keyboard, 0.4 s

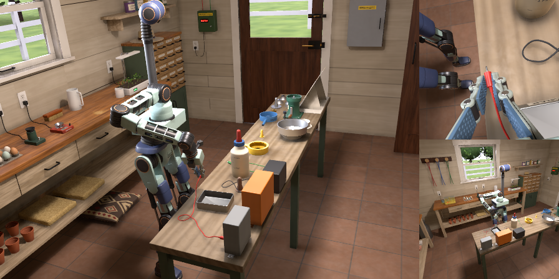R -118 981 1801, 15 88 44, 95 -2 -30, 13. Base. Camera 1078, -3 40 92, 100 7 0

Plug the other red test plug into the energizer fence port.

> d18 r45 s14 k9 e14 x12
